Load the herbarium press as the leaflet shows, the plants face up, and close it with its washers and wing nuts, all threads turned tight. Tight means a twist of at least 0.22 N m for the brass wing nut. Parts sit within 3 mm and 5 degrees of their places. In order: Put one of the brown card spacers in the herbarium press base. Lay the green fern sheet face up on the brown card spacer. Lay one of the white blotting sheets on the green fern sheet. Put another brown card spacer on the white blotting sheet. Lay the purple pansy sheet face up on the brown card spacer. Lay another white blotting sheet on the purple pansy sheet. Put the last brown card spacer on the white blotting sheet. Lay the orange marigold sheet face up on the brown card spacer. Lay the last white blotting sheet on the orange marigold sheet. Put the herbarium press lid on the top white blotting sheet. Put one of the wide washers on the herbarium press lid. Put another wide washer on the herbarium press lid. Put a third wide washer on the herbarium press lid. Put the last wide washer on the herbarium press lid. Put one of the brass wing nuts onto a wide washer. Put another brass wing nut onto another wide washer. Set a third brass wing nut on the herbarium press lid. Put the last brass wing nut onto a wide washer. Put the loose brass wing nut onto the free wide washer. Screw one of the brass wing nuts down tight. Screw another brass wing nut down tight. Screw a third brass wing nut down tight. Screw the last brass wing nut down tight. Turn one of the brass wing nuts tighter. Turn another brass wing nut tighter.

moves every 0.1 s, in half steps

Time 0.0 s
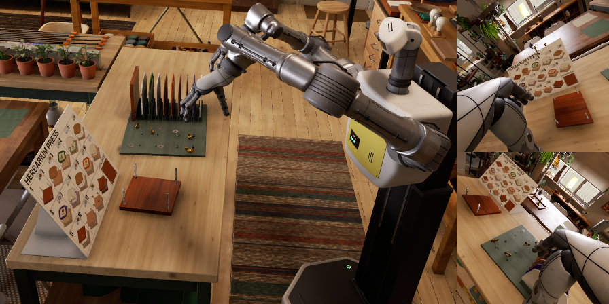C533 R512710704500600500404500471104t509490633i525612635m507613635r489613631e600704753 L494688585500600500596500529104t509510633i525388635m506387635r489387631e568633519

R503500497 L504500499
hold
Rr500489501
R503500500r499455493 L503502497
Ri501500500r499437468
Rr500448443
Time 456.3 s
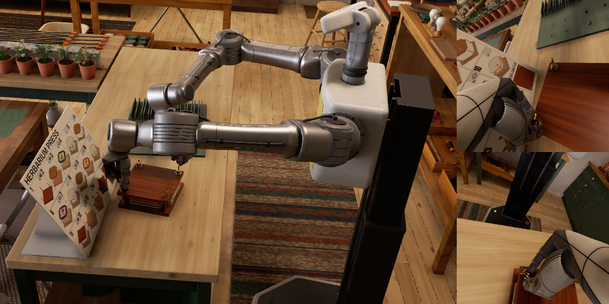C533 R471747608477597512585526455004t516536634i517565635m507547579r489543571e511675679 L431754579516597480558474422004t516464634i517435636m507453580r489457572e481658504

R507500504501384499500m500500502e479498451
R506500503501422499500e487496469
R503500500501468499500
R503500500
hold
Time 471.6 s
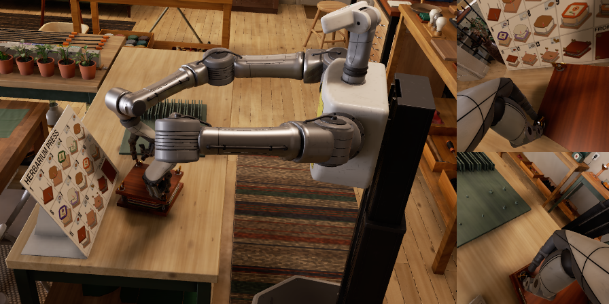C533 R439750614476597492592525529005t516535634i517565635m507547580r489543571e503680648 L462752571520596516575474560004t516464634i517435636m507453580r489457571e482658499

R504514499501550501500 L501506504500552500500
R504524496501592501500 L500510506500600500500e512498464
R504518496500568500500 L500508506501610501500e514490465
L503502506501608501500
R506500503499504501500t500502500 L506500506501606501500
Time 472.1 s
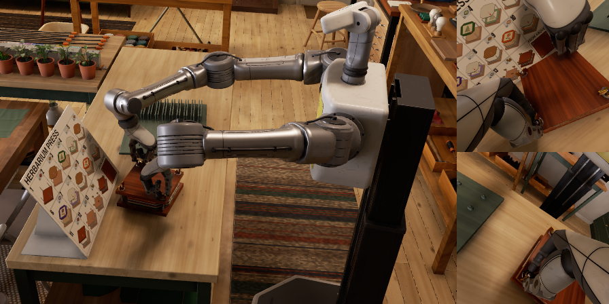C533 R439754614475597504596526486006t516534634i517565635m507547580r489543571e503683648 L462754571526597495595474481005t516465634i517434636m507453580r489457571e485657491

R506502503499504501500 L506502506501604501500e512480478
R503502503500516500500 L506500506500604500500e509468492
R501502501500528500500t500503500 L507500504500596500500e506460506
R503500503500522500500i499500501 L504500502503560500500
Rt500503500 L501500501503522500500i500502499
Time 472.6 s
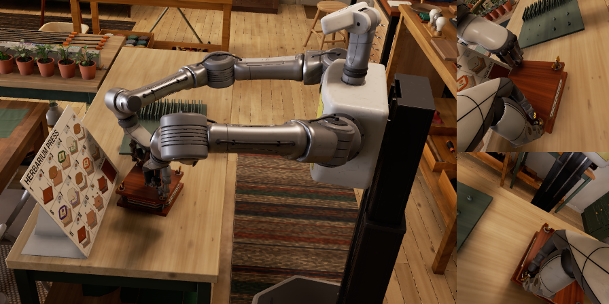C533 R438754614475597508592526472006t516534635i517566636m507547580r489543571e503683649 L463754571515597479557475422005t516464634i517433636m507453580r489457571e487650489

R504502502t501503499
R504502502t501504499 Li500502499
Rt501506499i500497499 Lt500496499i501505498
R504502502499506501500t501507499i500496499 L503500503500506500500t501486496i502515495m500500498r500500498
R504502502499510501500 L504500502500510500500t502476491i504524491m500500496r500500497
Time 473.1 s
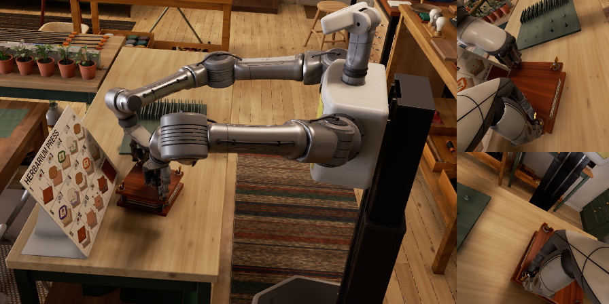C533 R438754614475597508592526470005t516535635i517566636m507547580r489543571e503683649 L462754572515597480555475420003t516463634i517435635m507453580r489457571e487650489

R506502503500508500500t501507499i500496499 L504500502500508500500t504469487i506530487r500500497
Rt501507498 Lt502474488i505528487m500500497r500500497
Rt501507498i500494498 Lt501483493i505523490m500500497r500500497
R503502503t502508498i501494498 Lt500487494i504520491m500500497r500500497
Lt499490496i503517493m500500497r500500497
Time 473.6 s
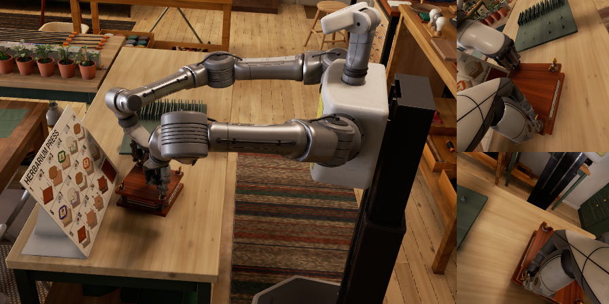C533 R438754614476597509591526467004t516537635i517565636m507547580r489543571e503683650 L462753572514597479552475418000t518455632i519439635m507453573r489456565e487649490

Ri501494498 Lt499494498i502513495m500500497r500499497
R504500504500504500500i501493498 L504504502499504499500t498497499i499509496m500500497r500499497
R504502502500522500500 L503504500497518500500t499498499i501507497m500500497r500499497
R503502500499538501500t502508497i501492498 L506504500499530501500t499498499i501506498m500500497r500499498
R503500503499530501500t502509497 L506502500500522500500t499497499i501508497m500499498r500499499
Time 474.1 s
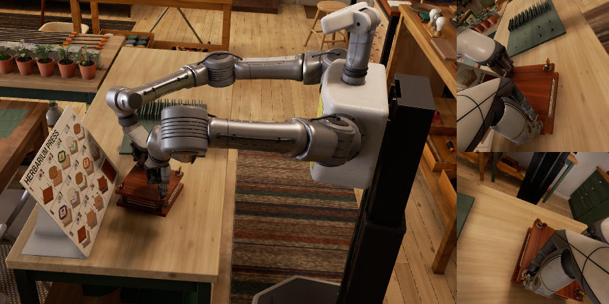C533 R438754614478597513584526452003t516537634i517565636m507547580r489543571e504684652 L463753572511597477540475412000t518457632i517438634m507453569r489455561e487647491

Ri501491498 L503502500500508500500t499499500i501506498m500499500r500499500
Lt498499500i501507498m500500502r500500502
Lt498498500
R503502503500504500500i502490498 L503504500500504500500t498498499m499500502
R501502501500522500500t502509498i502490497e499494499 L504504499500518500500t498498499i501508497r500500501
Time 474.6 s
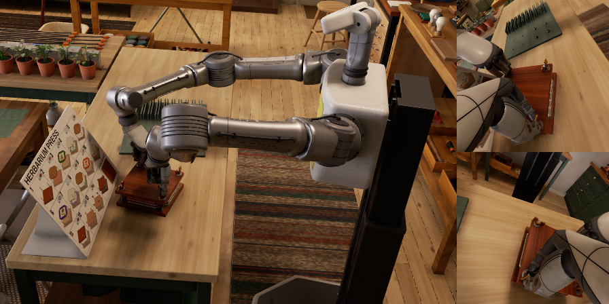C533 R439754614479597514581525447003t516537634i517565636m507547580r489543571e504684653 L463753572510597477536475410000t518457632i517438635m507452571r489455563e487647492

R503500500500538500500 L506504500500530500500t498498499
R503500503500530500500i501490497 L504504502497522500500t498498500
Rt502510497i501489496 Lt498498499i501509497
L503504500500502500500t498497499
Rt502510497 Lt498497499
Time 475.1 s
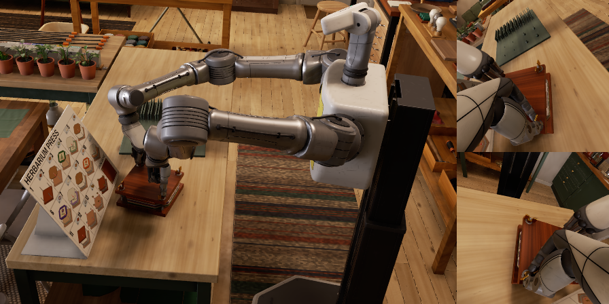C533 R439754614482597517571525434003t516537635i517565636m507547580r489543571e504683655 L463753572507597475525475407000t517457632i517439634m507452571r489455563e486644495

Lt498497499
R501500501501504501500t502511497 L504504499500504500500t498497499
R501500501501522501500i502488496 L504504499500518500500t498497499e498482521
R501500501499540501500 L506504500500528500500t498497499
R501500501499530501500 L504504502499520501500t498497499i502510497r500500499
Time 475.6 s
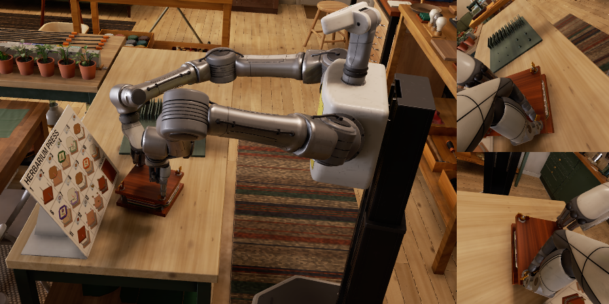C533 R439754614485597520558525423003t516537635i517565636m507547580r489543571e505683658 L463753572503597475512475404000t518457632i517439634m507452571r489455563e486641498

Lt498496499i502511496m500500499
Ri501487496 Lt498494498i502511496
L504504499500502500500t498493497i502512495r500499499
Rt502511497i502487496 Lt498493498m500500498
Lt498494498i502511496r500499498
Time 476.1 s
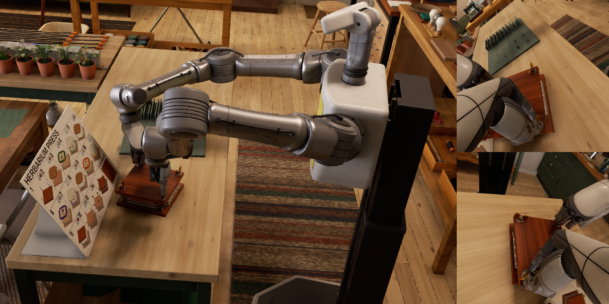C533 R439754614485597521557525422002t516537635i517564636m507547580r489543571e505683659 L463753572502597475511475404000t518457632i517439634m507452570r489454562e486641498

R501500501500504500500 L503504500499504499500t498493498i502513495
R501500501500520500500 L504504499499516499500t498493497
R500502500501534501500i502486496 L506504500500528500500t498494498i502512496m500499499
R501502501501526501500t502512496 L506504500500522500500t498495498i502511496
R501500501i502486495 Lt498494499
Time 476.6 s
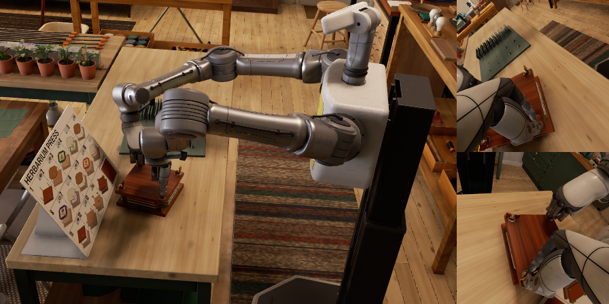C533 R438754614489597523543526413002t516537635i517564636m507547580r489543571e506683662 L463753572499597475497475403000t518457632i517439634m507451568r489453560e486642499

Lt498495499
R501502501499502501500 Lt498495499
Ri502486495 Lt498497499i502509497
Ri502486495 Lt497499499i501507497
R501500501500504500500 L504504499500504500500t497501500i501505498
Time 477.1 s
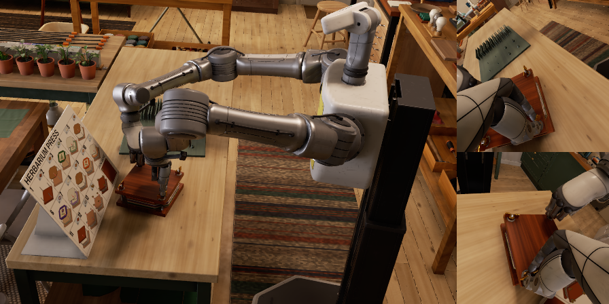C533 R438754614489597523542525413002t516537634i517564636m507547580r489543571e506684662 L463753572499597475497475403000t517457633i517439634m507451568r489453560e486642499

R501500501500520500500t502512496 L506504500500518500500t497502500m500501501
R500500503501534501500t502513496e504492516 L506504500500530500500t497499499i501508497
R500500503501526501500i502485495 L506504500500524500500t498494498i502513495
R501500501i502485495 Lt498491497i503515494
Lt498488496i503518493m500500499
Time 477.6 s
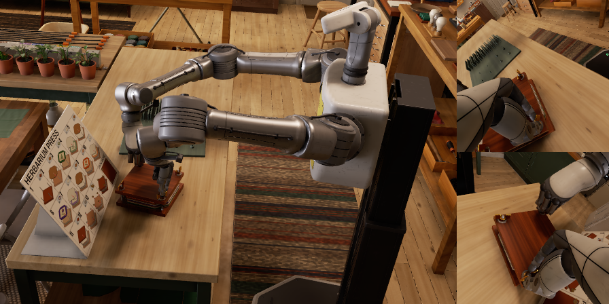C533 R438754614493597525527526407003t516536635i517564636m507547580r489543571e507683665 L463753572495597475482475405000t518457632i517439634m507452569r489453560e485645497

Lt498489496
R500500503499504501500t503515496 L503502500500504500500t498489496i503517493
R500500503499514501500 L504504499500518500500t498491497i503515494
R500500503501522501500 L506504500499528499500t498492497i503514494
R500500503501518501500 L506504500499522499500t497494498i502513495
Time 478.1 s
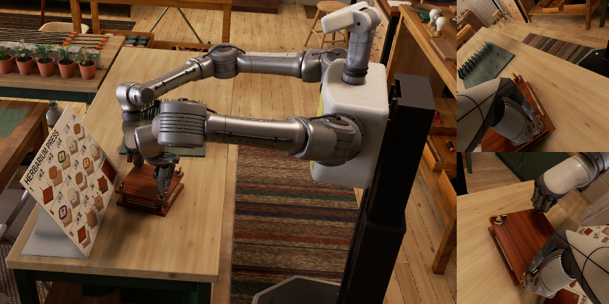C533 R439754614496597525519526405004t516535635i518563636m507547580r489543571e507683666 L463753572492597476470475408000t518457632i518439634m507452568r489453560e485647497

Rt503517495 Lt497495498i502512495
Lt497495499i502511496
Rt504518494 Lt497495499
R500500500 L504504499500504500500t497495499
R500500500500510503500t504519494 L506504500500516500500t497495498i502511496e497508506
R499500501500516503500 L506504500500528500500t497497499i502509497
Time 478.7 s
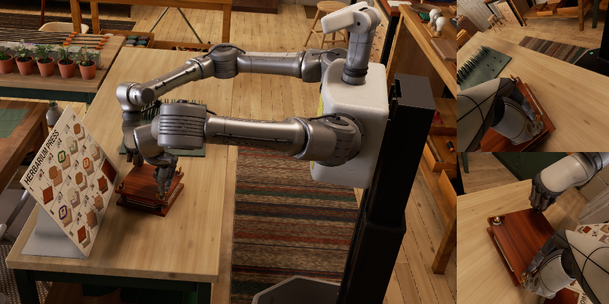C533 R439754614497597525516526405004t516535635i518563636m507547580r489543571e507683667 L463753572490597477464475410000t517457633i517439634m507452568r489453560e485648497

R499500501500514503500t504520494 L506504500499522499500t497499499i502508497
Rt504521493 L504504499499510499500t497499499
Lt497499499
Rt504522493 Lt497496499i502510496
R501500501500504503500t505523492 L506504500500504500500t497492498i502514495
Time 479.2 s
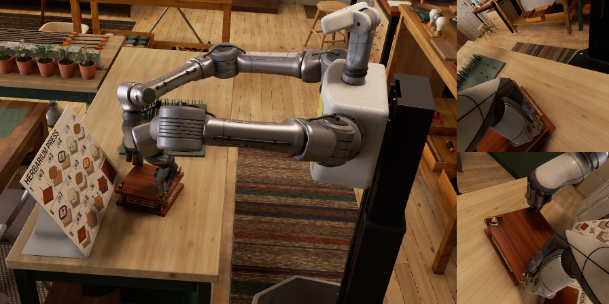C533 R438754614498597525513526404004t516535635i519563636m507547580r489543571e507683667 L463753572488597478455475414000t517458632i517439634m507452568r489453560e484650497

R501500501500494503500i500486495 L506502500500520500500t498490497i503515494
R501500501500486503500t505524492 L506502497500534500500t498491497
R500500500500490503500t505523492i500486495 L506504500499526499500t497494498i503514495
Rt505523491i500486494 L506504500499512499500t496496498i502513495
Lt496498499i502512495
